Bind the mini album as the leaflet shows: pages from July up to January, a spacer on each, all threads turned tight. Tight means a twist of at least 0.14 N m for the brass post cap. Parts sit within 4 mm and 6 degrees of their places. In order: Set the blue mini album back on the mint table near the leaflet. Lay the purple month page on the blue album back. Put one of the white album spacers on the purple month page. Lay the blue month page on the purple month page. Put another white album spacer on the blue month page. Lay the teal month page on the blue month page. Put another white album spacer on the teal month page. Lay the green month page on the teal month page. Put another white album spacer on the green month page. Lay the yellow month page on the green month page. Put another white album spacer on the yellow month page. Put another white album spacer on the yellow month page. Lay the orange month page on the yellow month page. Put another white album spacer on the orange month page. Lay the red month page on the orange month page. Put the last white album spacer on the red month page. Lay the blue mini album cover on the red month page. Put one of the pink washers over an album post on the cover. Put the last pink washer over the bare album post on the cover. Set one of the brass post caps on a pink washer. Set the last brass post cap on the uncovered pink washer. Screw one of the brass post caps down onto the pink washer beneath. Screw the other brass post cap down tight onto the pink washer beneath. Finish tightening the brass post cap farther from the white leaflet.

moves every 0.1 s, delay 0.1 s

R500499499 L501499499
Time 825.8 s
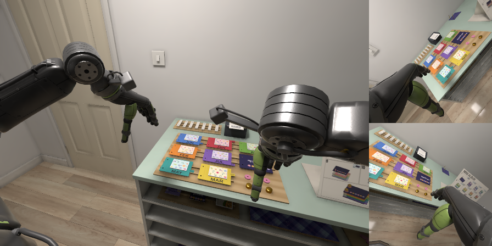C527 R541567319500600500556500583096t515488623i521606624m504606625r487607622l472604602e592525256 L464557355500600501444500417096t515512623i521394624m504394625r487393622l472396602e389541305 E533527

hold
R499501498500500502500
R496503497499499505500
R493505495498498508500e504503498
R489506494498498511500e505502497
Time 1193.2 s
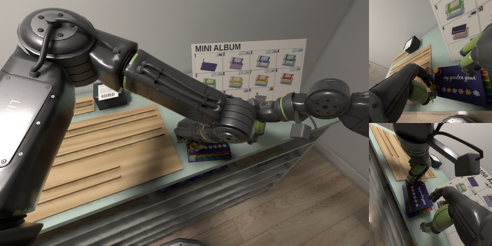C545 R537591331485599507418484554067t515506624i524588625m506588625r490540567l479539560e621554267 L502597326495600503563505422014t516470624i524440625m506441625r490457556l478458550e450523315 E506546

R493512499502483502500
R496512499502485502500
R498511499502488502500
R499513499501493501500
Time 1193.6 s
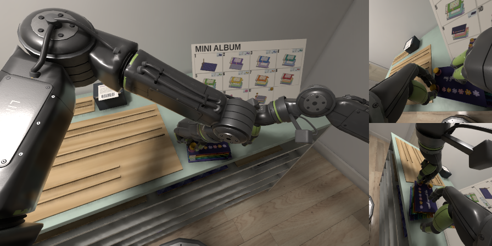C545 R534596331480598506408479532067t515506624i524588625m506587625r490540566l479539560e619559270 L502597326495600503563505422014t516470624i524440625m506441625r490457556l478458550e450523315 E506546

R499514499
R499512499
R500509499
R500507499
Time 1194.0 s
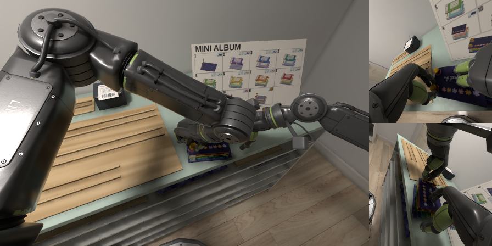C545 R534602331479598506407479529067t515506624i524588625m506588625r490540566l479539560e618562270 L502597326495600503563505422014t516470624i524440625m506441625r490457556l478458550e450523315 E506546

R500507499
R499507499500500499500
hold
Rm499499502
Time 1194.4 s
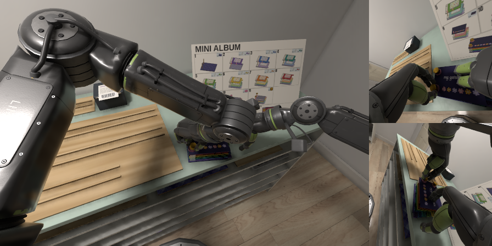C545 R534603332478597508407477528067t515506624i524588625m507588624r490540566l479539560e619563270 L502597326495600503563505422014t516470624i524440625m506441625r490457556l478458550e450523316 E506546

hold
R500507499
R499511499
R499515499
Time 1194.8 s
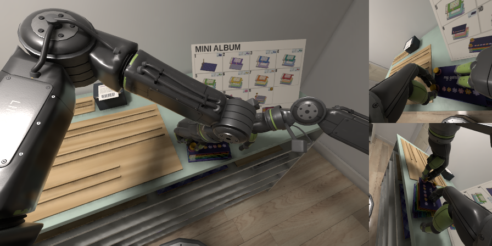C545 R534603332478597508407476528067t515506624i524587625m506588624r490540566l479539560e619563270 L502597326495600503563505422014t516470624i524440625m506441625r490457556l478458550e450523316 E506546

hold
Rm500500503
R499514499
hold
Lt499488497i499504499m499507497
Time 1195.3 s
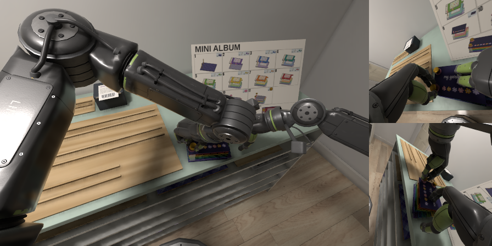C545 R534603332476597509408474528067t515506624i524588625m507588624r490540566l479539560e619564270 L502597326495600503563505422014t516470624i524440625m506441625r490457556l478458550e450523316 E506546

R499516499i500500501m499500504 Lt499496499i500501499m500502499
L499500501t500501500i500499500m500499500
Lt500503500i500497500m501497500
Lt500505500i500495500m500495500
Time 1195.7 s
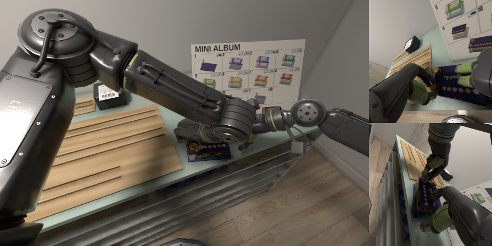C545 R534603332476597510408474528067t515506624i524588626m507588625r490540566l479539560e619564270 L502597327495600503563505422016t515471625i524439625m506440625r490457556l478458550e450523316 E506546

Lt500505500i500493500m500492500r500502504l500502504
Lt500503500i500495500l500501503
Lt500499500m500497500r500502507l501502506
Ri500500499 Lr500500504l500501503
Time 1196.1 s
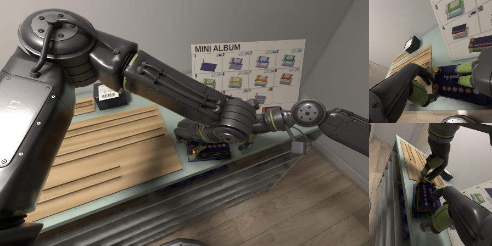C545 R534603332475596510408474528067t515506624i524587626m507587625r490540566l479539560e619564270 L502597326495600503563505422028t515476625i524433625m506433625r490459559l478460553e450523316 E506546

L499502501r500500504l500500502
L499503501r500500502l500500502
Rm499501504 L499505502r500500502
L499506502t500498499r500500502
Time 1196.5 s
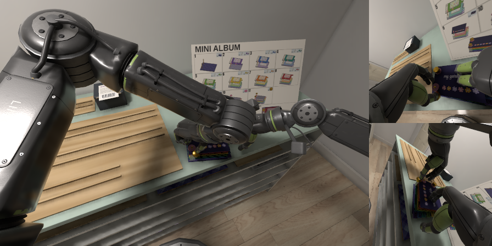C545 R534603332476596510408474528066t515506624i524587625m506587625r490540566l479539560e619564270 L502597326495600503563505422028t515476625i524432625m506432625r490459564l478460556e450524316 E506546

Ll500500502
Lt502495499r500501501
L498504503
Lt503494500l501500501
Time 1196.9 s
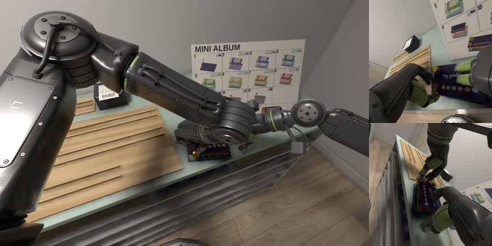C545 R534603332476596510408474528067t515506624i524587625m506588625r490540566l479539560e619564270 L502598326495600503563505422029t513477624i524432625m506432625r490460566l478461559e450524317 E506546

Rm499501503
Lt504493500
L498504504
L498504506t504493499
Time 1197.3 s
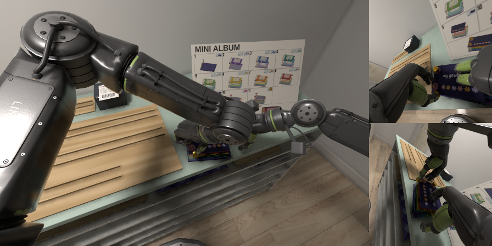C545 R534603333476596510408474528067t515506624i524587625m506588625r490540566l479539560e619564270 L502598326496600502562505422029t513476625i524432625m506432625r490460566l479461560e450524317 E506546

Lt504492499
L498505507t505491499
Rm500502503 L498505507
L497506507t506490499
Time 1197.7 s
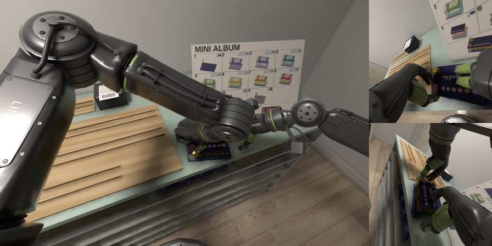C545 R534603333476596510408474528067t515506624i524587625m506588625r490540566l479539560e619564271 L502597328496600502562504422030t512477625i524432625m506432625r490460566l479461560e450524317 E506546

Lt507489498
L497507505t507490498
hold
L498506503
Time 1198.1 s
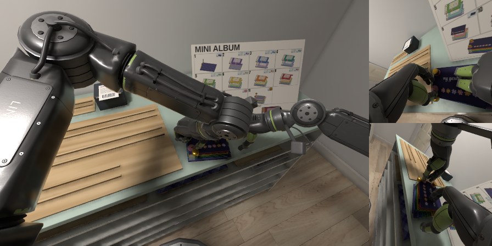C545 R534603333476596510408474528067t515506624i524587625m506588625r490540566l479539560e619564270 L502597329496600502563504422022t517469623i524432625m506432625r490460566l479461560e449524317 E506546

Lt502499500
Lt497505501
Lt496507501
L499500502
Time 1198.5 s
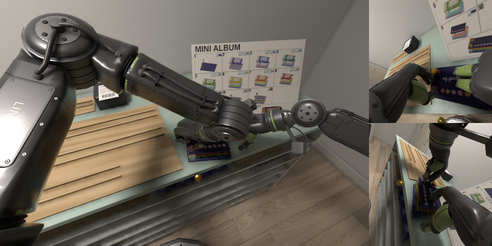C545 R534603332476596510408474528067t515506624i524587625m507588625r490540566l479539560e619564270 L502599329495600503563505422021t518469623i524432625m506432625r490460566l479461560e450525317 E506546

L500501503t498504501
hold
hold
hold
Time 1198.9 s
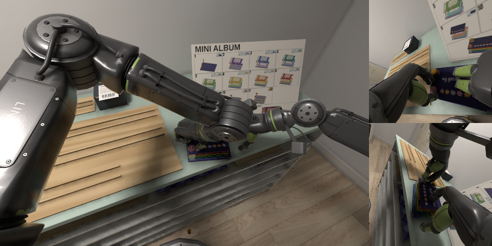C545 R534603332475596510408474528067t515506624i524587625m507588625r490540566l479539560e619564270 L502599329495600503563505422027t516474624i524432625m506432625r490460566l479461560e450525317 E506546

hold
hold
hold
hold
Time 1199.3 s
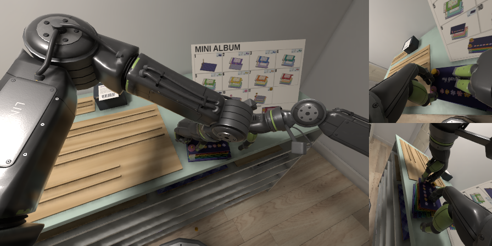C545 R534603332475596510408474528067t515506624i524587625m507588625r490540566l479539560e619564270 L502599329495600503563505422027t515474625i524432625m506432625r490460566l479461560e450525317 E506546

hold
hold
hold
hold
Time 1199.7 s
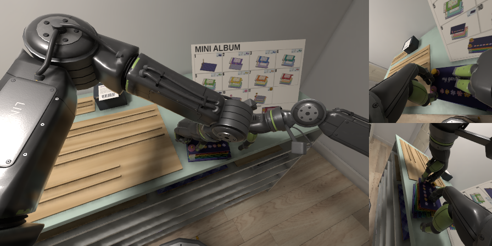C545 R534603332475596510408474528067t515506624i524587625m507588625r490540566l479539560e619564270 L502599329495600503563505422027t515474625i524432625m506432625r490460566l479461560e450525317 E506546

hold
hold
hold
hold
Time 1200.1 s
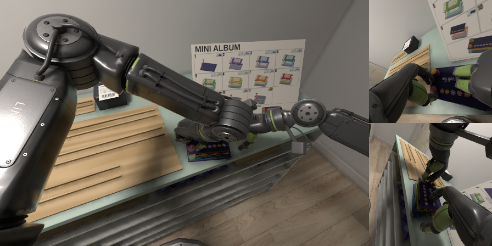C545 R534603332475596510408474528067t515506624i524587625m507588625r490540566l479539560e619564270 L502599329495600503563505422027t515474625i524432625m506432625r490460566l479461560e450525317 E506546

hold
Rm499503504
hold
hold
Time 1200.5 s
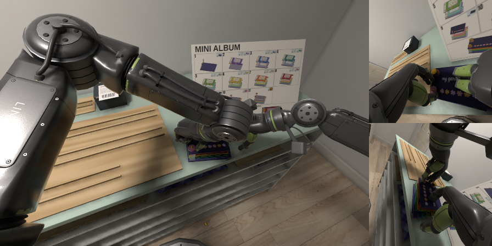C545 R534603332475596510408474528067t515506624i524587625m506588625r490540566l479539560e619564270 L502599329495600503563505422027t515474625i524432625m506432625r490460566l479461560e450525317 E506546

hold
hold
hold
hold
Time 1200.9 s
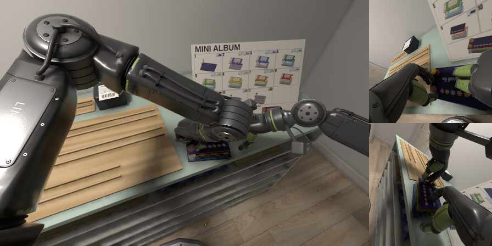C545 R534603332475596510408474528067t515506624i524587625m506588625r490540566l479539560e619564270 L502599329495600503563505422027t515474625i524432625m506432625r490460566l479461560e450525317 E506546

hold
R498509499t500505500i500494500m499496502 L499495501
R498499499m500495501 L499488501
R498485499t500505500i500494500 L498482501
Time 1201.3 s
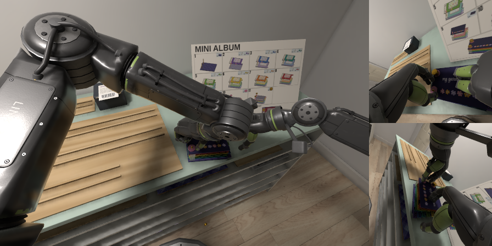C545 R534602332476597509407475528063t515508624i524585625m506587626r490540566l479539560e619564270 L502597329495600503563505422027t515474625i524432625m506432625r490460566l479461560e450524316 E506546

R502471498498501496500t500505500i500495500m500494499 L498477500
R512464494498508499500t500504500m500494499 L496472499
R525469489498515501500t500504500 L491470498e490476490
R535482485498518503500m500498499l500500499 L479475497e481471487
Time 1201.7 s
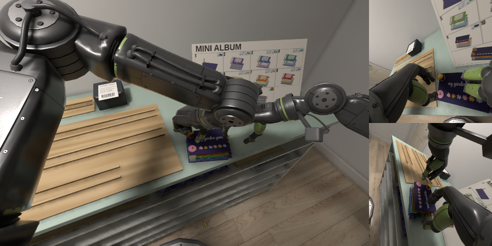C545 R538591330479598507410478536051t515514624i524579625m506580625r490540566l479539560e620559268 L501587328495600502563505422027t515474625i524432625m506432625r490460566l479461560e448519314 E506546

R541495484498518503500t500507499i500496500m500497499r500500498l500500498 L468484498e469480490
R542502484498518503500t500501500i500499500m500499500r499500500l500500499 L460494499e461496496
R542503485498518503500t500505500i500497500m500496500r500500499 L458501500e458506499
R542504484497518503500t500498500i500501500m500501500r500500501l500500501 L458503499e460506496
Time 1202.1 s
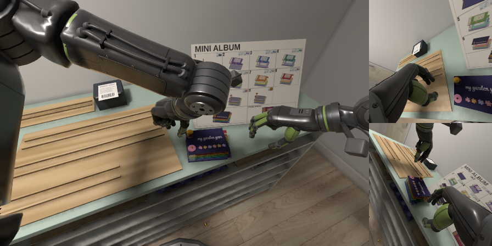C545 R556589323477597511424475560044t515518624i524576625m506577625r490540565l479539559e628555248 L487582328495600503563505422027t515474625i524432625m506432625r490460566l479461560e435511310 E506546

R542507482497518503500t500498500i500501500m500501500 L458503498
R540512481498518502500r500500501 L458502498
R537517480498518502500 L458502499
R532523480498518503500 L458503499
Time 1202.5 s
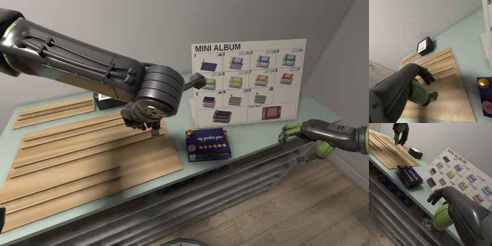C545 R574593316476596514445474580046t515516624i524577625m506578625r490540566l478539560e630550225 L469583328495600502563505422027t515474625i524432625m506432625r490460566l479461560e416514307 E506546

R529528480498518503500 L459503499501500500500e461506481
R523532480498518503500e493490472 L459503499e461507478
R519535481497518503500e494492482 L460503499
R512532484498516502500e496491491 L465503500
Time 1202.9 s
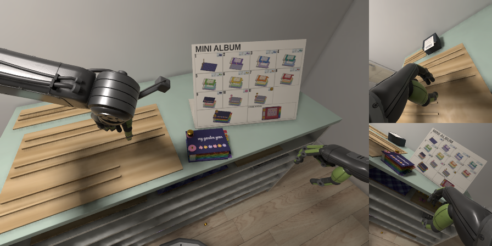C545 R587607307475595518471475592047t515516624i524577625m506578625r490540566l478539560e627545209 L451584328496600503563505422027t515474625i524432625m506432625r490460566l479461560e398518299 E506546

R507528487498513501500e498496496 L472502500
R505525489498511501500e499506493 L475502500
R505525490499511501500e498519489 L476502500
R504527489499512501500 L476502500
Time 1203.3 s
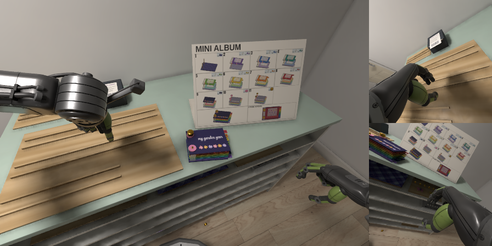C545 R590619301477595520490477597047t515516624i524577625m506578625r490540566l478539560e626544206 L439586327496600503563505422027t515474625i524432625m506432625r490460566l479461560e385523289 E506546

R504527489499512502500 L476501500
R504532488498514502500e493529486 L476501499
R505537485498516502500e490532485 L477502499
R504534487498515502500e495520493 L482502500
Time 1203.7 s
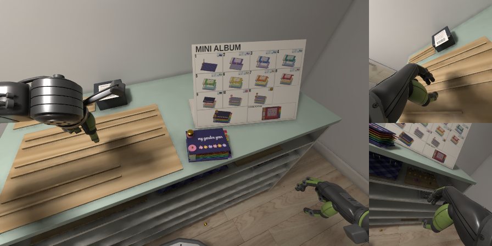C545 R592633296478595523510479597047t515516624i524577625m506578625r490540566l478539560e624557199 L428586327495600503563505422027t515474625i524432625m506432625r490460566l479461560e376529280 E506546

R503525490498511501500e505498511 L489501500
R502516494499507501500e512483524 L494500501
R501515495499506501500e512484527 L496501502
R500515495499506501500e510489526 L495500501
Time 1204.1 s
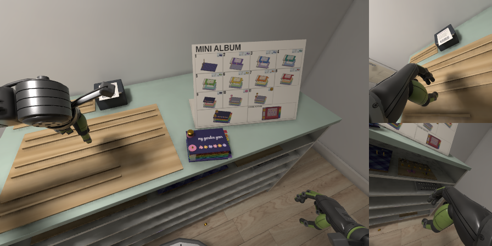C545 R594643292479595524525481595047t515516624i524577625m506578625r490540566l478539560e625558202 L424587327495600503563505422027t515474625i524432625m506432625r490460566l479461560e372533275 E506546

R501515494500507502500e509492528 L495499501
R503524489499511502500e510495540 L497500500
R504535482498516503500e509504553
R505538477498518503500e505513554
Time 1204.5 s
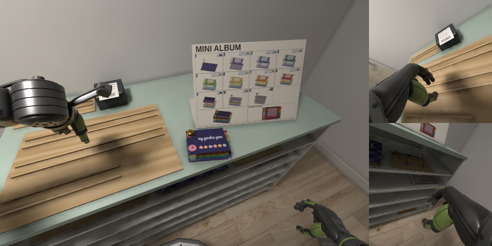C545 R595653288481595526539484590047t515516624i524577625m506578625r490540566l478539560e629555216 L422587327495600503563505422027t515474625i524432625m506432625r490460566l479461560e371534274 E506546

R505537474498519503500e500522543
R506535472498519503500e496529529
R507534469498518503500e494531517
R506525473498515502500e494525508
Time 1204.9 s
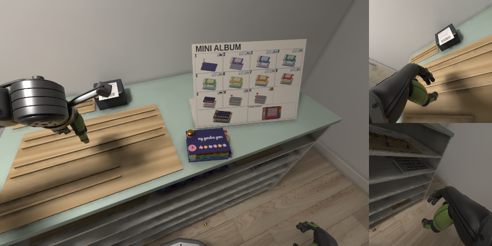C545 R597669276484594529563488576047t515516624i524577625m506578625r490540566l478539560e629563235 L422587327495600503563505422027t515474625i524432625m506432625r490460566l479461560e371534273 E506546

R504517480498511502500e497515499
R503513484498509502500e497513490
R503513484498508501500e497513482
R503512483499508501500e497512477
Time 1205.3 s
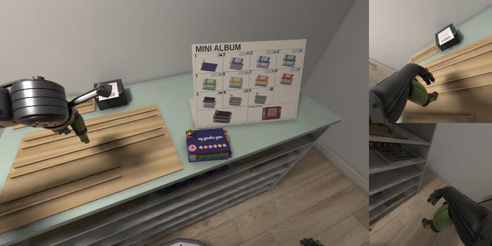C545 R599677267486595529576491565047t515516624i524577625m506578625r490540566l478539560e628572235 L422587327495600503563505422027t515474625i524432625m506432625r490460566l479461560e371534273 E506546

R503511482499508501500e496511475
R504510482499508501500e496508474
R504510482499508502500e495508475
R504510482499509502500e494508475
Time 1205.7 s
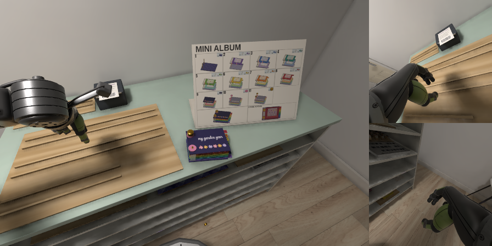C545 R601682260487595530583494555047t515516624i524577625m506578625r490540566l478539560e626577224 L422587327495600503563505422027t515474625i524432625m506432625r490460566l479461560e371534273 E506546

R505512479498510501500e491509470
R506513475498511501500e488509465
R507514472499513502500e486509463
R507516468499515502500e481510458
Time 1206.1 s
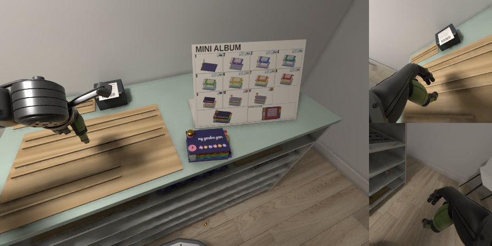C545 R603688250489595529591497542047t515516624i524577625m506578625r490540566l478539560e622580211 L422587327495600503563505422027t515474625i524432625m506432625r490460566l479461560e371534273 E506546

R508518464498517503500e475510454
R510520460497518503500e470510454
R510520461498518502500e468510460
R508518465498517502500e470509467
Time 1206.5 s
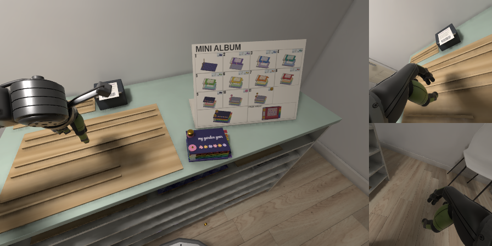C545 R607696234493595529598502518047t515516624i524577625m506578625r490540566l478539560e612584193 L422587327495600503563505422027t515474625i524432625m506432625r490460566l479461560e371534274 E506546

R507515470498514502500e474508475
R505511478499510501500e480506483
R503508484499508501500e485504489
R502504492
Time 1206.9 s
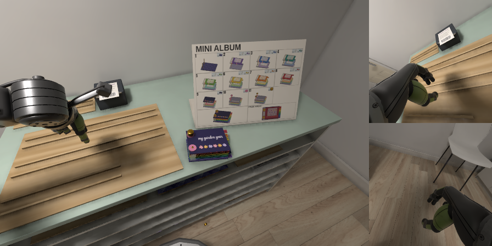C545 R610703221496596529600505498047t515516624i524577625m506578625r490540566l478539560e601588181 L422587327495600503563505422027t515474625i524432625m506432625r490460566l479461560e371534274 E506546

hold
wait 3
R500500501
R501500502
hold
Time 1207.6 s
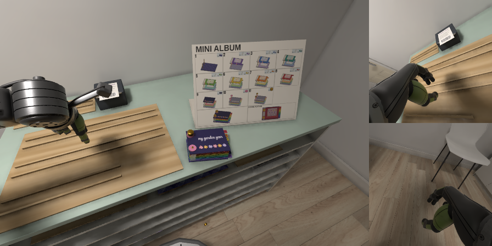C545 R611704220496596528600506496047t515516624i524577625m506578625r490540566l478539560e599589180 L422587327495600503563505422027t515474625i524432625m506432625r490460566l479461560e371534274 E506546

hold
R500500501
hold
B500500501
B500501507
B500503517
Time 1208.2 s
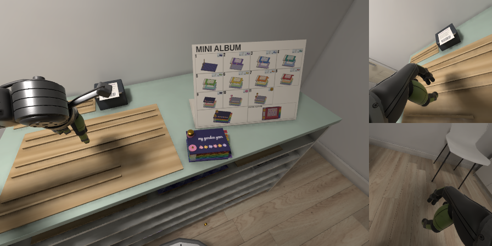C545 R611704221496596528600506496047t515516624i524577625m506578625r490540566l478539560e599589180 L422587327495600503563505422027t515474625i524432625m506432625r490460566l479461560e371534274 E506546

B500504528
B500505537
B500507546
B500508553
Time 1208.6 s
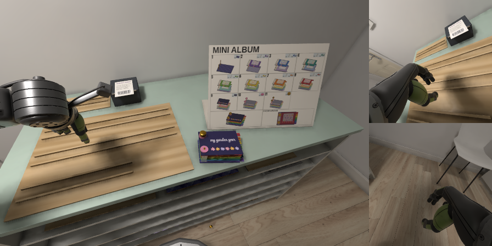C545 R611704221496596528600506496047t515516624i524577625m506578625r490540566l478539560e598589178 L422587327495600503563505422027t515474625i524432625m506432625r490460566l479461560e372534276 E506546

B499509560
B499510566
B499511572
B500511575
